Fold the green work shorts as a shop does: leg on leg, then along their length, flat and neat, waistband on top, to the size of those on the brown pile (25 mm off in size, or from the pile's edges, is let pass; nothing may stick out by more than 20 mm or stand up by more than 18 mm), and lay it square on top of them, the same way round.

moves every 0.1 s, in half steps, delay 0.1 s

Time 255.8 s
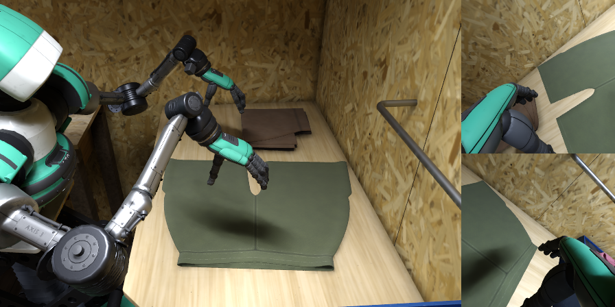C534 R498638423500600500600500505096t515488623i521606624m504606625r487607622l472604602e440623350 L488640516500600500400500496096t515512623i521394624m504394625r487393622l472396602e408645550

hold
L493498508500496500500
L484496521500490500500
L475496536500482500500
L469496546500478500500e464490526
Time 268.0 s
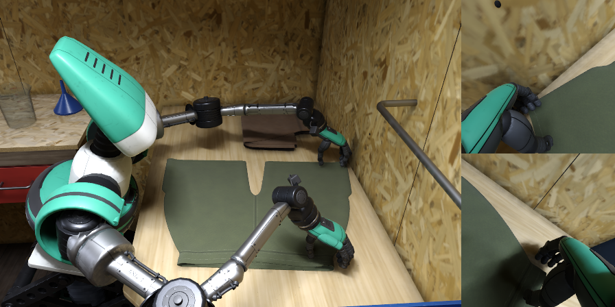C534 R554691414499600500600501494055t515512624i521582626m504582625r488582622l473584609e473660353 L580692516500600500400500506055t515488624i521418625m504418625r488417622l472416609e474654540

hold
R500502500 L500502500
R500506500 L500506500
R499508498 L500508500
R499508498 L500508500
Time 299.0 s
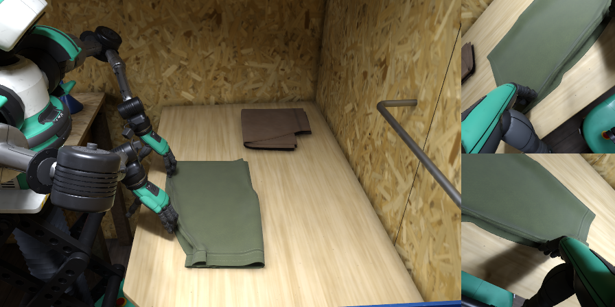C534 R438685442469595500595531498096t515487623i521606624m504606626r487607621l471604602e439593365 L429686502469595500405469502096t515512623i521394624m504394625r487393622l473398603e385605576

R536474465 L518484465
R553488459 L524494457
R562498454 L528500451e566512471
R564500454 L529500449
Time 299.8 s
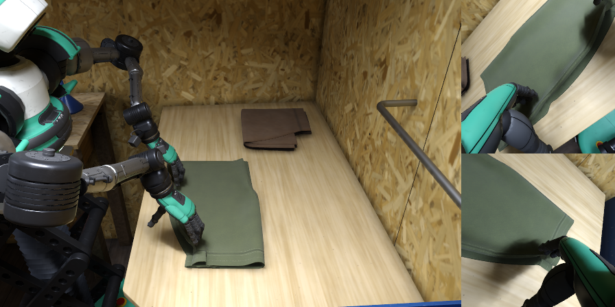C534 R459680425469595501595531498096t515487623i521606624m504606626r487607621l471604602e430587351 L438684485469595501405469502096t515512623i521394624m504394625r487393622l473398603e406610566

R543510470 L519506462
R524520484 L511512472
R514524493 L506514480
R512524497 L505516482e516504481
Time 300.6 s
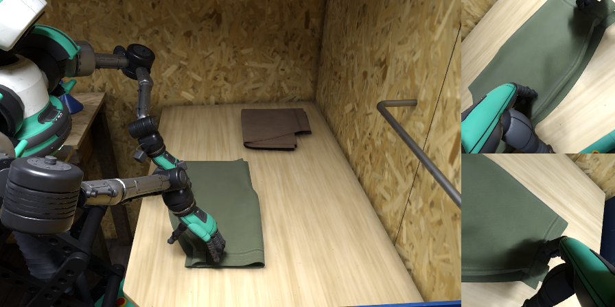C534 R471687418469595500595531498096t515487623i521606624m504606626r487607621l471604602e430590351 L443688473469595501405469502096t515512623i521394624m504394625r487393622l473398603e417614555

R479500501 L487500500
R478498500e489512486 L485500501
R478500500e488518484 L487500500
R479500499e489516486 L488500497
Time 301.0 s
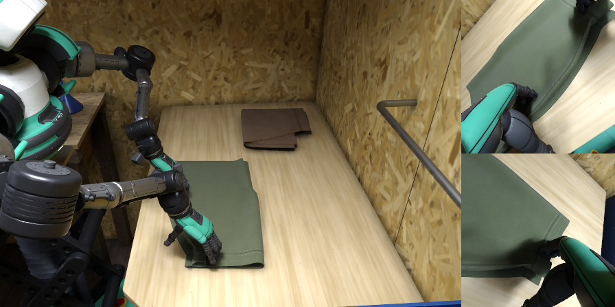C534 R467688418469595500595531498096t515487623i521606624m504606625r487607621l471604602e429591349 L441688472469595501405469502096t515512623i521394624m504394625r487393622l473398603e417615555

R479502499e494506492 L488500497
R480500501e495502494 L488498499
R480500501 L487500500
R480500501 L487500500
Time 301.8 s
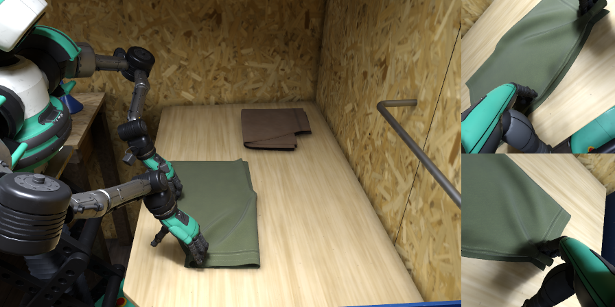C534 R459688417469595501595531498096t515487623i521606624m504607625r487607621l471604602e426594346 L436689472469595501405469502096t515512623i521394624m504394625r487393622l473398603e416616555

R480500501 L488500499
R479500501 L487500500
R479500499m501498500 L487500500
R479500499 L488500499
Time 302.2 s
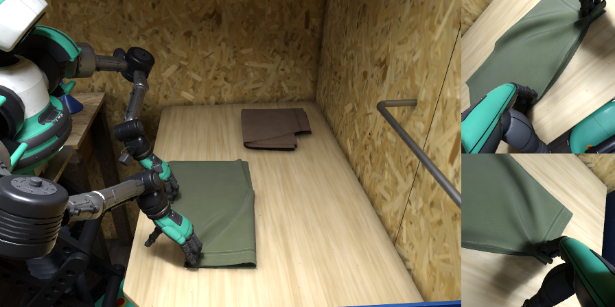C534 R455688418469595501595531498096t515487623i521606624m504607625r487607621l471604602e425594345 L434689471469595501405469502096t515512623i521394624m504394625r487393622l473398603e416617556

L493500499
Rm500499500
hold
Rm499500500
hold
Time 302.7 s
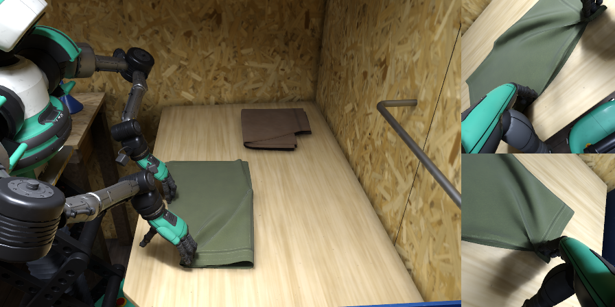C534 R453688417469595501595531498096t515487623i521606624m505606625r487607621l471604602e424594344 L432689471469595501405469502096t515512623i521394624m504394625r487393622l473398603e416617556

R503500501
R507500501 L503500501
R512500501 L505500502
R513500500 L507500501
R513500500 L507500501
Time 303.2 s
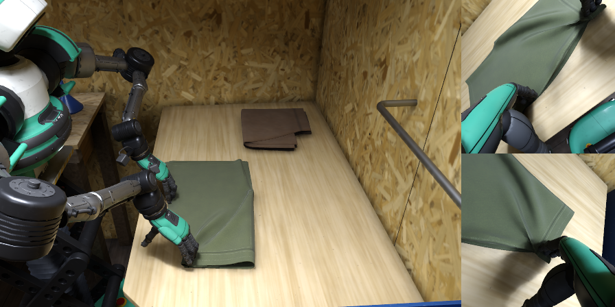C534 R454688418469595501595531498096t515487623i521606624m504606625r487607621l471604602e424594344 L433689472469595501405469502096t515512623i521394624m504394625r487393622l473398603e416617556

R512500501 L505500502
R512500501m500501500 L505500502
R511500499 L505500502m500499500
R513500498 L505500502
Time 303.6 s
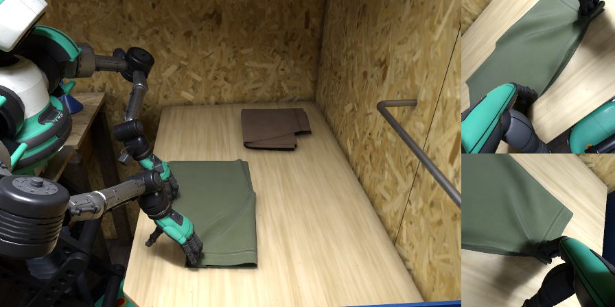C534 R456688418469595501595531498096t515487623i521606624m504606625r487607621l471604602e425594345 L434689472469595501405469502096t515512623i521394624m504394625r487393622l473398603e415617556

R512500501 L505500502
R507500501 L505500502
L503500501
hold
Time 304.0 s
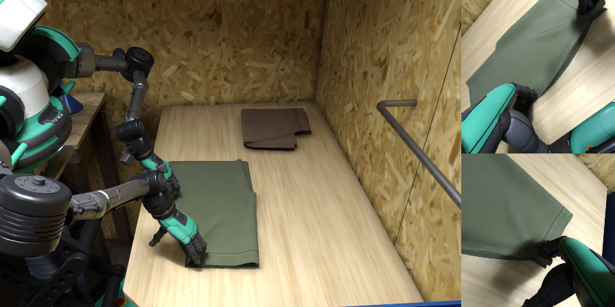C534 R458688418469595501595531498096t515487623i521606624m504606625r487607621l471604602e426594346 L435689472469595501405469502096t515512623i521394624m504394625r487393622l472398603e415617556

hold
R498482501t500501500i500499500r500499500 L503484501i500501500m500500499r500501500l499499499
R499462503t500502501i500498501m500499501r500498500l501499501 L507466501t500499501i500502501m500501500r500502500e505480502
R497450504m500499500 L509456500e506474504
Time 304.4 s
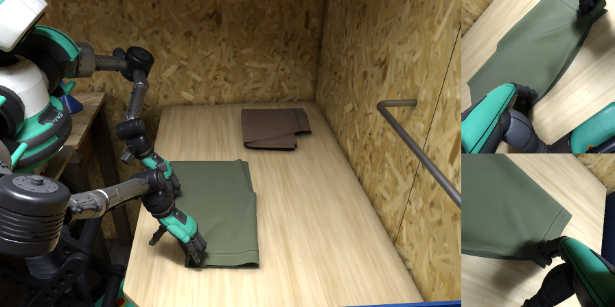C534 R458686418469595501595531498096t515488623i521605625m504606625r487606621l471604602e425594345 L435687472469595501405469502096t515512623i521395624m504394625r487393622l472399604e415616556

R496452506t500502501m500497500r500498500l500499501 L512458501500502500500t500498501i500502501m500502501r500502500l500498499
R495468513499508498500 L523470507498510496500m500502500
R496484524498514496500t500502501i500499501m500498500r500498500l500499501 L537482513497522495500t500498501m500502500r500502500l500499499
R494492529497518495500 L546490518497528493500t500495502i500503501m500501500
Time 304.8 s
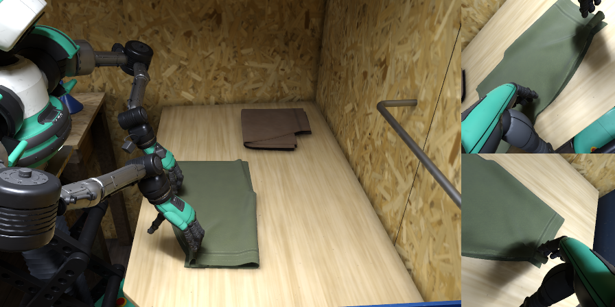C534 R458678420470595501595530495096t515490624i521604625m504603625r488604621l472602604e424590344 L439680473471596501405471506096t515510624i521397625m504397626r488396622l472398603e416612558

R494492529497518495500i500498501m500498500r500498500l500499500 L546492518497528493500t500499500i500502500m500502499r500501500
R494492529499520494500t500505501i500499500r500499500 L546492518496528491500t500496501m500501500r500501500l499498499
R494492529499520494500t500501500i500501500m500498500r500498500l500501499 L545490516496528491500t500499500i500498500m500501500l499498499
R492494530499518494500t500503501i500501500m500499500r500499500l500500501 L546490518496528491500t500498501m500502501r500501500
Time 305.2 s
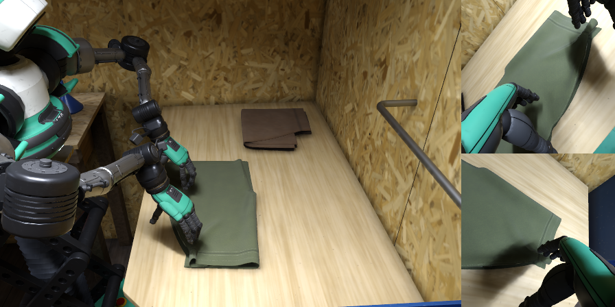C534 R457677425474597504595526483094t515493624i521601626m504602625r488602621l472601604e429590350 L448678476476597504406475524092t515507625i521402627m504398625r488397622l473401605e412608562

R492494530497518495500t500499500i500498500m500498500r500498500l500499501e526496536 L546490518496528491500t500493501i500501500m500504500r500502500l499499500
R494492529497518495500t500504501m500499500 L546490518497528493500t500501500i500501500m500501500e492482511
R494492529497520495500t500500499i500501500m500498500r500498500l500502499 L544490519497526493500t500496501i500503501m500501500r500502500e493482508
R494492529499520494500i500502499m500499500l500499501 L546490518496526491500t500504499i500500499
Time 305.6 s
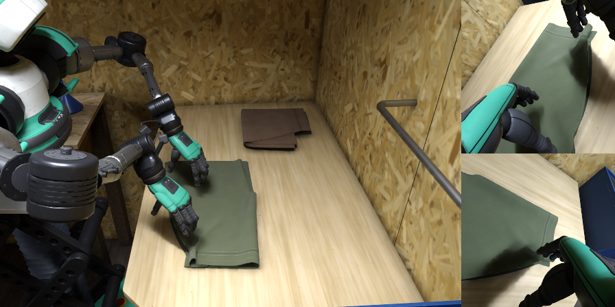C534 R456675432479598506593521469087t515496625i521596627m504600625r488600621l472600604e434590357 L459676480483598506413482546087t515503626i521401626m504401625r488400622l472400605e410606564

R493494528499518494500t500500499m500498500 L544492517496528491500t500501500i500501500m500501500r500502500l500501501
R494494529497518495500i500501499r500499500l500497502 L544492519498528492500t500489502i500506501m500504500
R494492529497520495500i500503498m500498500r500498500l500498501 L544490519498528492500t500499499i500502500m500502500r500502500l501502501
R492492530497520495500t500501500i500504498 L546490518497528493500t500503498
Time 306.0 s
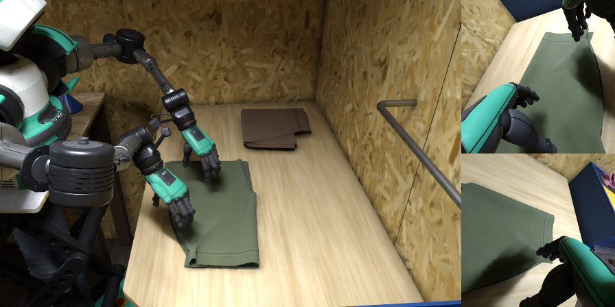C534 R455674438485599507588517456085t515496624i521595627m504598625r488599621l472598605e439591365 L469675484490599507423488562079t515498627i521405627m504403626r488402622l472402606e409603565

R493492528499518494500t500502501i500508498 L544492517496526491500t500506498
R495496518t500509501i500505499m500498500 L528494511497516495500t500499500i500501500m500501500
Rt500499500i500503498m501500500 L509498505499506498500t500501500i500499500m500499500
Rt500497499m500501500
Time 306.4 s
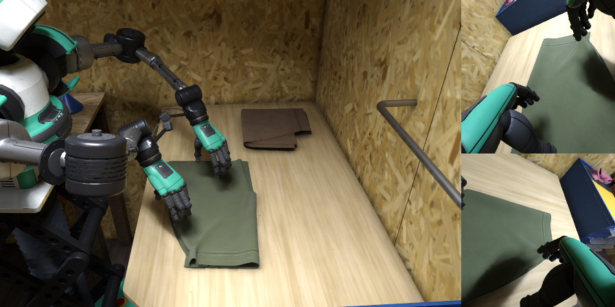C534 R454673443489599507584514447084t515499625i521600626m504596625r488597621l472598606e441592373 L476673487495600505432493573083t515502625i521404626m504404626r488403622l472402606e409603565

Ri500498499m500501500 Lm500499500
hold
hold
R509502491500496500500t500502500i500499500r500497500l500498501
R516506481499490498500t500509501i500496501m500498500r500495500l500496502
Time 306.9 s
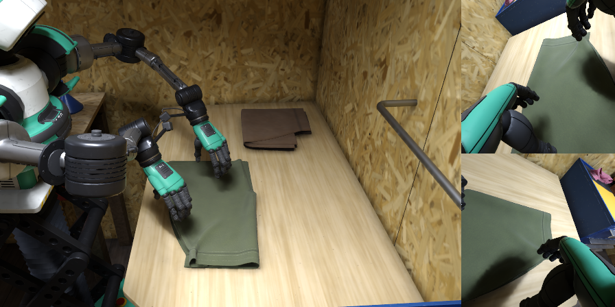C534 R454673443488599508584514447085t515497624i521597625m504597625r488597621l472597606e441592373 L476673487495600505432493573085t515503625i521403626m504403626r488403622l472402606e409603565

R519508475499486498500t500503500i500497500r500497500l500499500
R519508475499486498500t500505500i500496500m500495500r500495500l500496502
R519506475499486498500i500497500m500495500l500497501
R520506477498486496500t500505500i500496500m500495500r500494500l500496501
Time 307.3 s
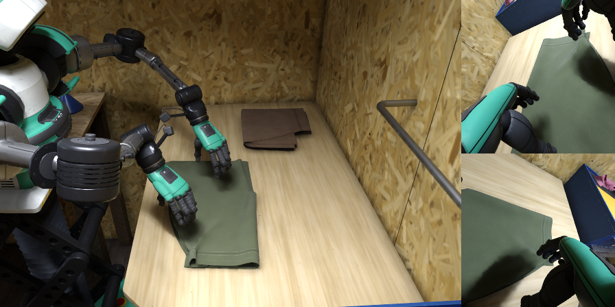C534 R458674439489599506588513454076t515502624i521593626m504594625r488592621l472593608e440591368 L476673487495600505432493573085t515503625i521403626m504403626r488403622l472402606e409603565

R518508478498486496500t500504500i500496500m500495500
R520508477499486498500t500504500i500496500m500495500r500495500l500496501
R519508475501486497500t500504500i500496500m500495500l500497500
R520506477501488497500t500504500i500496500m500495500r500495500l500495500
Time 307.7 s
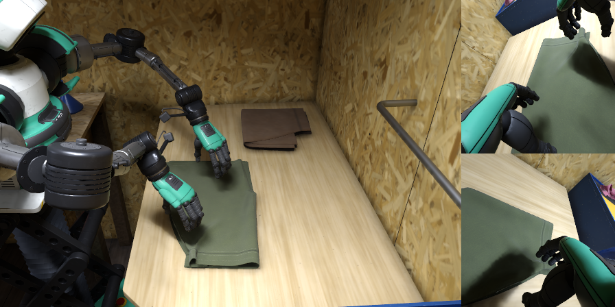C534 R462676434490599504592511463065t515507624i521588626m504587625r488586621l472588609e437590363 L476673487495600505432493573085t515503625i521403626m504403626r488403622l472402606e409603565

R518506478499488498500t500504500i500496500m500495500
R520506477498486496500t500504500i500496500m500495500r500495500l500495500
R520508477498486496500t500504500i500496500m500495500l500497500
R519508475499486498500t500504500i500495500m500495500r500495500l500495500
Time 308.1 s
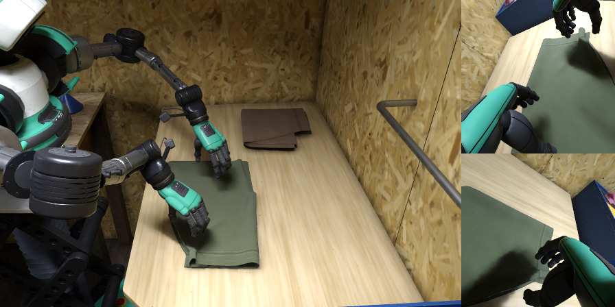C534 R465677430491600503595510471056t515512624i521583626m504582625r488581621l472583609e435590358 L476673487495600505432493573085t515503625i521403626m504403626r488403622l472402606e409603565

R520506477501486497500t500504500i501495500m500496500
R520506477501486497500t500504500i501495500m500495500r500495500l500495500
R518508478499488498500t500504500i500495500
R519508475499488498500t500504500i500494500m500495500r500496500l500495500
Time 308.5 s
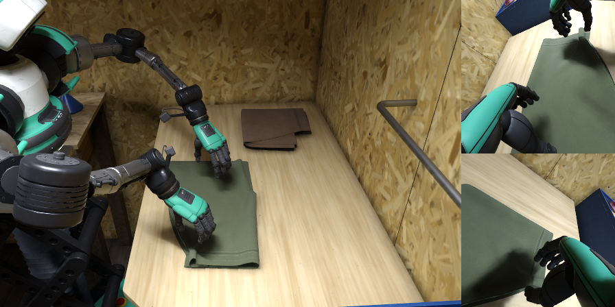C534 R470679424492600502598508482044t515517624i521577626m504575625r488575621l472577609e431590353 L476673487495600505432493573085t515503625i521403626m504403626r488403622l472402606e409603565

R519508475498486496500t500504500i500494500r500496500
R519506475498486496500t500504500i500494500m500495500r500496500l500495500
R520506477499486498500t500504500r500496500
R518508478501488497500t500505500i500496500m500496500r500496500l500497500
